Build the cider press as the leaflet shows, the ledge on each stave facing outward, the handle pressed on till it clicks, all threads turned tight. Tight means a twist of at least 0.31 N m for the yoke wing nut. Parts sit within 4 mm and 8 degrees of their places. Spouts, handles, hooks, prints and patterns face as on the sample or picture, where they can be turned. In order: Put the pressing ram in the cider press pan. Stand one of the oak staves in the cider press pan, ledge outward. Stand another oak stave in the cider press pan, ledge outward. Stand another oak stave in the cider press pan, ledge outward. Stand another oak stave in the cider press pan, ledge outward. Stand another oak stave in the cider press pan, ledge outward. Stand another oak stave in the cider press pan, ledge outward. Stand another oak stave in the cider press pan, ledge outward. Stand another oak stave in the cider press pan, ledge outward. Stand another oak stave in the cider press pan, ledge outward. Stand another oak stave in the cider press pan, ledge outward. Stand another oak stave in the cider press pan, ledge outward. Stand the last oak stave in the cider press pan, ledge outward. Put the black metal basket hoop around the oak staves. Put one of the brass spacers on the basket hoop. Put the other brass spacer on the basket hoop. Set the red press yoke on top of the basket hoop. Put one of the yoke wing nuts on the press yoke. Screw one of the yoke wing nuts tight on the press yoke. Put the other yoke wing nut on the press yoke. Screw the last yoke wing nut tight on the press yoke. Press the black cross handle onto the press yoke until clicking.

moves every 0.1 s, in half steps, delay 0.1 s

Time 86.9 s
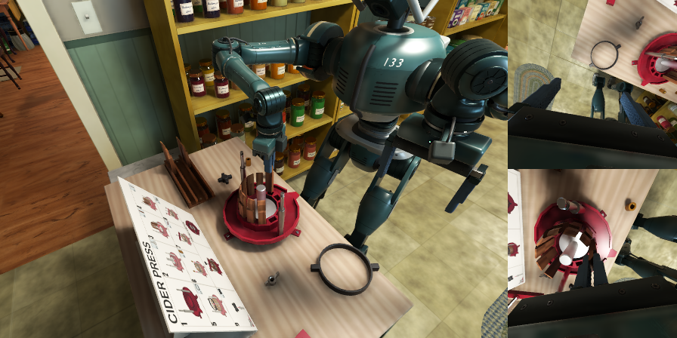C542 R509632391499600500547500588006e478571459 L572592329500600500433500574110e643560322

hold
R500500500
R500504500
R502508501
R502512501
R502512501
R500512500
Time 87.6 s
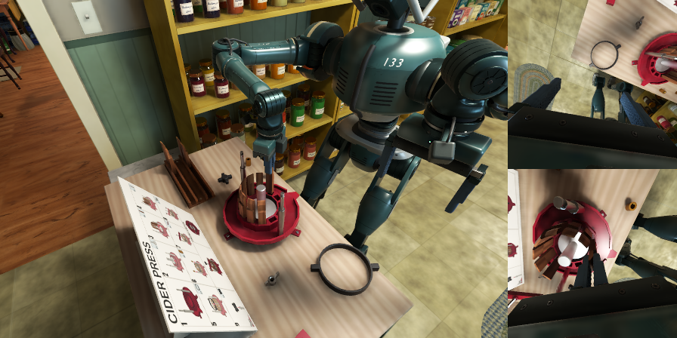C542 R509633391500600500547500588006e478572459 L572592329500600500433500574110e643560322

R500512500
R500512500
R500512500
R500512500
R500512500
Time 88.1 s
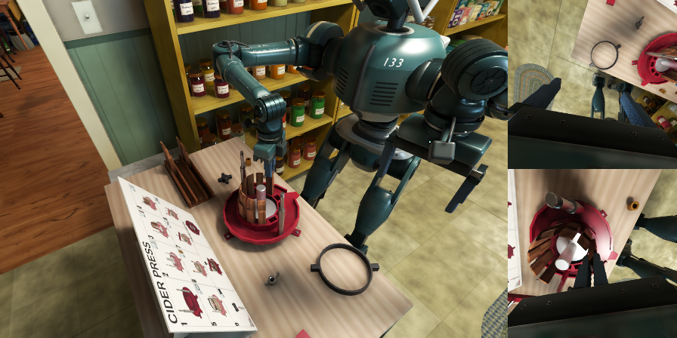C542 R509637391499600500547500588006e478574459 L572592329500600500433500574110e643560322

R500510500
R500510500
R500512500
R500512500
R500512500
